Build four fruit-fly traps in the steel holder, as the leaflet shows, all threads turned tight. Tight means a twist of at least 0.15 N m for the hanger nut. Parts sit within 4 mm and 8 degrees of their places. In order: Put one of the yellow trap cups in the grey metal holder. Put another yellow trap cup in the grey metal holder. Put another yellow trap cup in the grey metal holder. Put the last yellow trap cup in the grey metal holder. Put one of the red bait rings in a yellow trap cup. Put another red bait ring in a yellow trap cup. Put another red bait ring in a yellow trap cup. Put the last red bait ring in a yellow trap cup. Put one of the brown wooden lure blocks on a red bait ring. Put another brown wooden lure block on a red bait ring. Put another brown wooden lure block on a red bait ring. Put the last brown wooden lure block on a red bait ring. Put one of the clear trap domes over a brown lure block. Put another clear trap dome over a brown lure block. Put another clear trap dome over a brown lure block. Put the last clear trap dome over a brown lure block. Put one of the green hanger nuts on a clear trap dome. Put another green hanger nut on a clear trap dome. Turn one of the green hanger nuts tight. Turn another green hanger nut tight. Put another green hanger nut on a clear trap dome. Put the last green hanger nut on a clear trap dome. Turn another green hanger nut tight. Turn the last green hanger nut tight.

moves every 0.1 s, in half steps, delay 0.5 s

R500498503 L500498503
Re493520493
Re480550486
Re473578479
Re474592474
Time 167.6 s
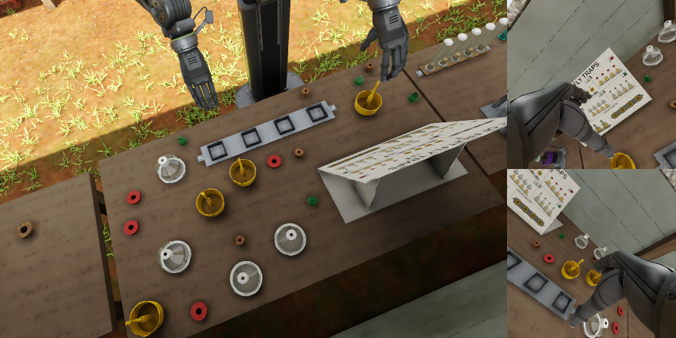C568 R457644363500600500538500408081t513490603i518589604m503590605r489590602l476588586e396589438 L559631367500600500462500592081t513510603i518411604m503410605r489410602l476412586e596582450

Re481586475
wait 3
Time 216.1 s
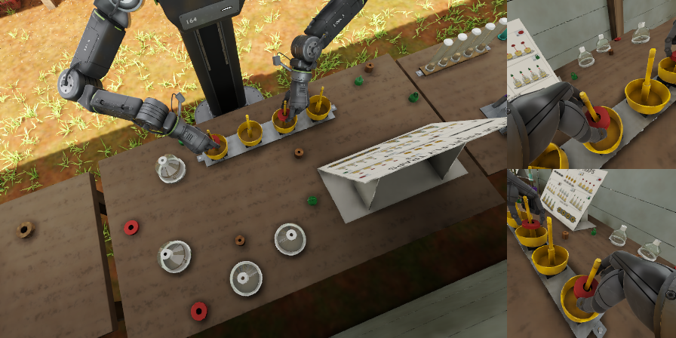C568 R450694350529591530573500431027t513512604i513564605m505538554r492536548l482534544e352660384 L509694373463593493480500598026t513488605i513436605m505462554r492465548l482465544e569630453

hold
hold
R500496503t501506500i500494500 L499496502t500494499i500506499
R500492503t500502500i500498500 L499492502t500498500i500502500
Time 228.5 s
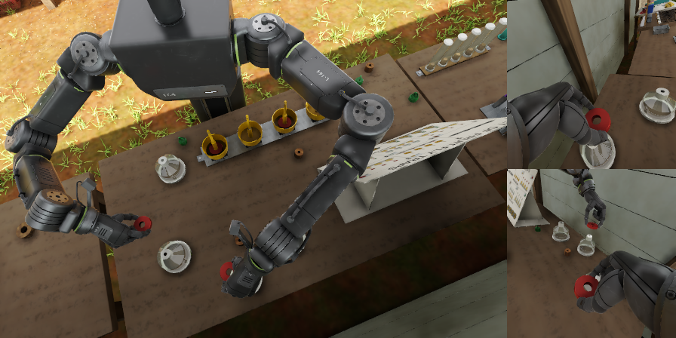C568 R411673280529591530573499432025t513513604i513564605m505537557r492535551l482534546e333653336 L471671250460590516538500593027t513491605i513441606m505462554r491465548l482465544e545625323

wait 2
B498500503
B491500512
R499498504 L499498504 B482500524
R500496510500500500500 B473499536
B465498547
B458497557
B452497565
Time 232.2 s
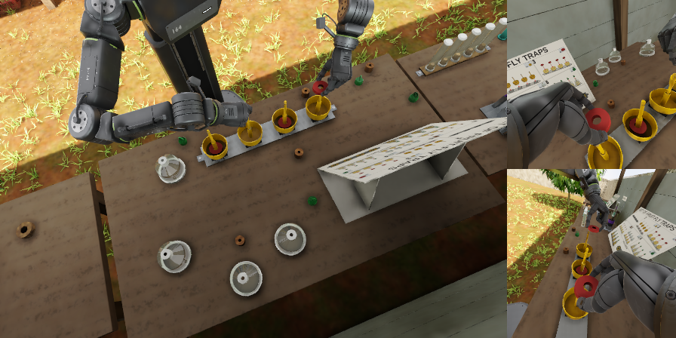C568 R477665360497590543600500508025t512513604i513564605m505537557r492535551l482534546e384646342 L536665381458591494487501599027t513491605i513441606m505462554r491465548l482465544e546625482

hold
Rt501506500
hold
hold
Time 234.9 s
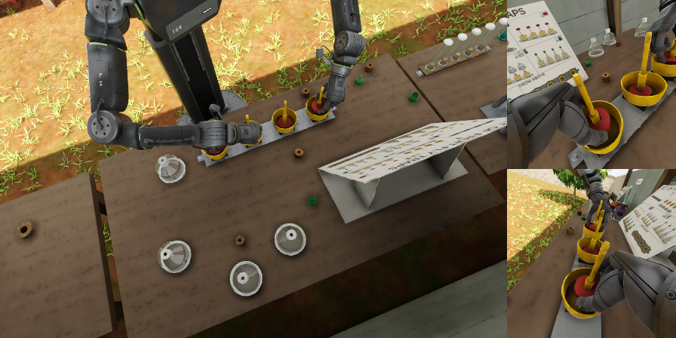C568 R479698361494591542599502510025t513513605i513564605m505537557r492535551l482534546e385659347 L538698383459591494490502599027t513491604i513440606m505462554r491465548l482465544e544639480

R497496500t500504500i501496500 L497494500t500494500i500506499
R497492500t500501500i500499500 L497490500t500498500i500502500
R497482500t500499500i500501500 L497480500t500501500i500499500
R499472502t500499500i500501500 L499472502t500501500
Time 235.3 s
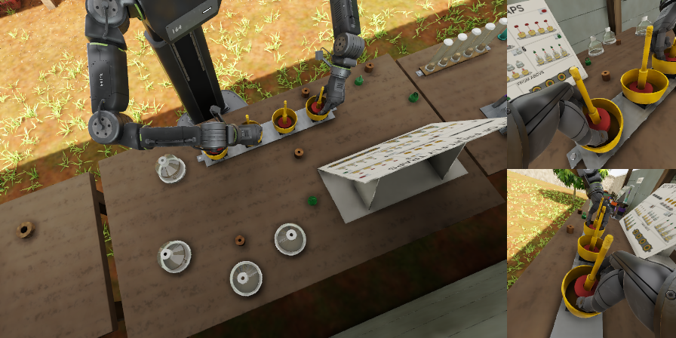C568 R479698361494591542599502510025t513513605i513564605m505537557r492535551l482534546e385659347 L538699383459591494490502599027t513491604i513440606m505462554r491465548l482465544e544639480

R500468500t500498500i500502500 L500464503t500502500i500498500
R500466497t500497500i500502500 L504462505500498500500t500502500i500498500
R504464488t500495500i500505500m500500501r500500501l500500501 L516464509501492498500t500505500i500493500m500500501r500500501l500500501
R510464475498500499500t500496500m500500503r500500502 L528470515501484498500t500504500i500490500m500501504r500500503l500501503
R521476456497502498500t500498500m500500504r500499503l500500501 L543486525501474496500t500501500m500500505
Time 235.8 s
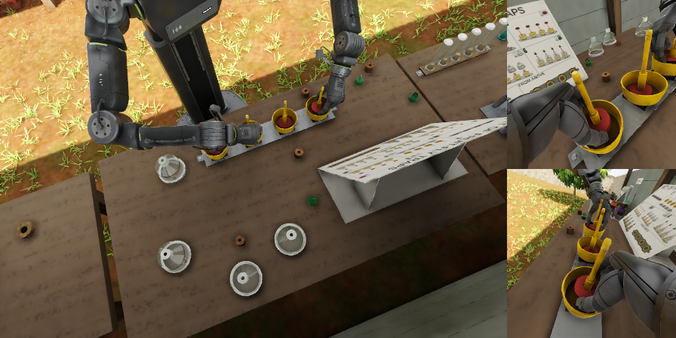C568 R479695361494591542599501510027t513511605i513566605m505537557r492535551l482534546e385658346 L538695383459591494490502599030t513493604i513439606m505462554r491465548l482465544e545638480

R532492437494504498500m500500504l500500501e539486493 L547502533502464494500t500497500m500500505r500500503l501502504e502480536
R552504429494504498500i500501500r500500502l500500501 L536508542502458494500t500496500m500500505e501474544
R568510431491506499500r500500502l500500501 L519504545503456495500r500500502
R586510440490506498500l501499503 L497498549503456495500l500500501
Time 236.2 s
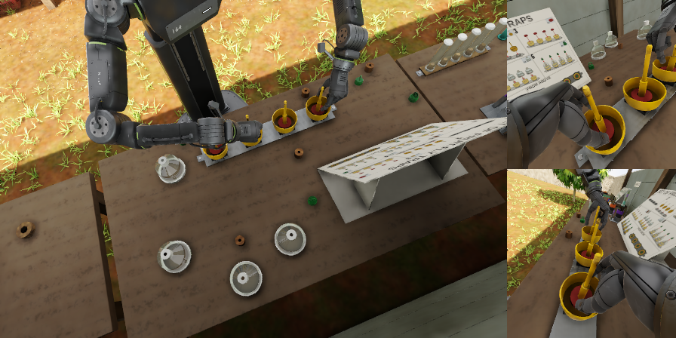C568 R480690359495591542599501510033t513508605i513570605m505537558r492535552l482534546e386656345 L540690384460591493486501599036t513497604i513433606m505463555r491465549l482465545e545635482

R598508454490506498500 L482494551505456493500r500500502l500500501
R604506470490506498500 L464494551505456493500
R601504488490506498500 L453494550503456495500
R593502504 L439500545503458495500r500501501
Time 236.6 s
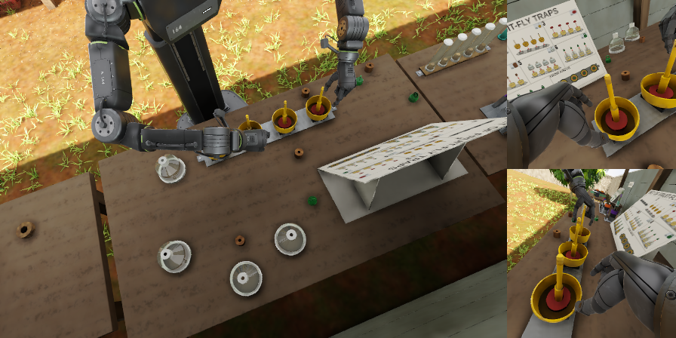C568 R488690348496592539600501508035t513507605i513571605m505537562r492534555l481534548e395654345 L547691390465593486464501593035t513494604i513428606m505463561r491465553l482467549e545631490

R581500517492504497500 L430502541502464497500
R564506520494504498500 L430510534502470497500
R549510520 L439514528501476498500
R531514515 L456518518501484498500
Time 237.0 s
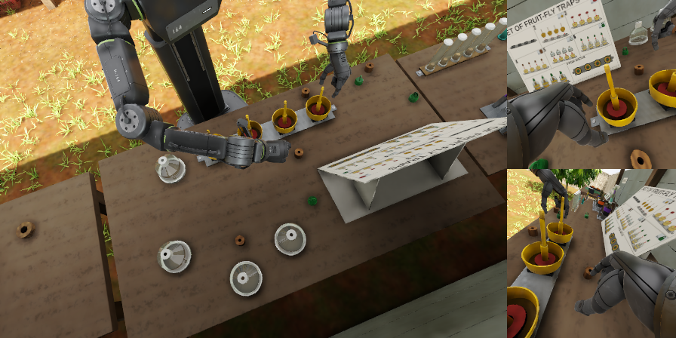C568 R507692341498594534600500505035t513507605i513571605m505537562r492534556l482533550e413652348 L542691399474594480439500579035t513493604i513428606m505463562r491465554l482467550e544629499

R518516510 L473518510
L485512504500496500500
L493506503
R497500500
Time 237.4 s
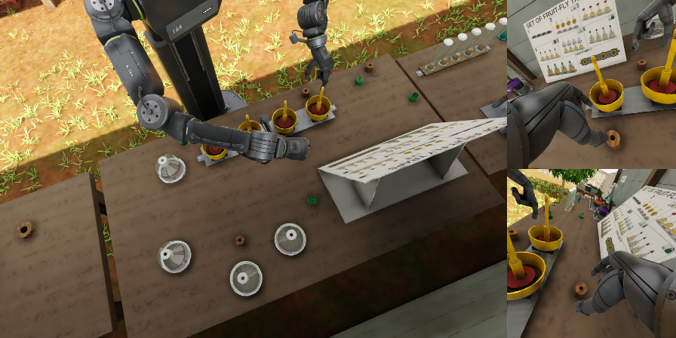C568 R517693344499595532600500503035t513507605i513571605m505537562r492534556l482533550e425651353 L532692405479595477427500569035t513493604i513428606m505463562r492466555l482467550e543632503

hold
hold
hold
hold
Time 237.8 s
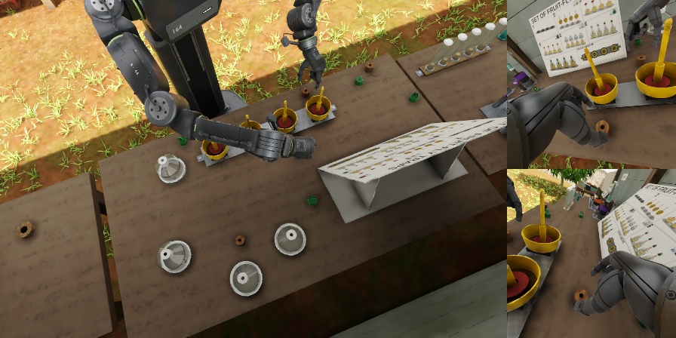C568 R520695345499595531600500503035t513507605i513571605m505537562r492534556l482533550e427651354 L529695406480595476424500565035t513493604i513428606m505463562r492466555l482467550e543634502

hold
R496498499
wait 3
R496512502t500502500i500497500 L497512500t500497500i500501499
R494526501497500500500t500504500i500495500 L496526499t500495500i500503499e503502485
R494540501t500504500i500495500 L496542499503500500500t500495500i500504500e504510481
R496546499t500504500i500495500 L497546500t499495500i500506500
R497544500t500504500i500495500 L497544500t499496500
R496536502t500504500i500495500 L497536500t500496500i500505500
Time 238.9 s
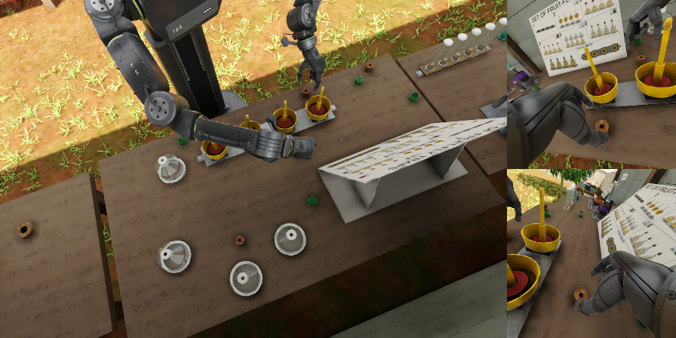C568 R520695345499595531600500503035t513507605i513571605m505537562r492534556l482533550e427651354 L529695406480595476424500566035t513493604i513428606m505463562r492466555l482467550e543634502

R496524502t500504500i500495500 L497526500t500496500i500505500
R497512500t500504500i500495500 L497514500t500496500
Rt500505500i500495500 Lt500496500i500504500
Rt500505500i500495500 Lt500496500i500504500
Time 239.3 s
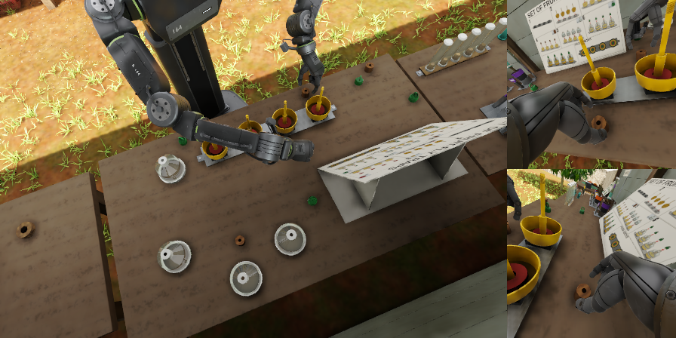C568 R519702344499595530600500503027t513511605i513565605m505537562r492534556l482533550e428654356 L529702406480595477425500566026t513487604i513434605m505463562r492466555l482467550e543636500

Rt500505500i500495500 Lt500496500i500504500
Rt500505500i500495500 Lt500496500i500504500
Rt500502499i500498499 Lt500496500i500505500
Rt500506498i501494498m500500499r500500499l500500499 Lt500498499i500503499
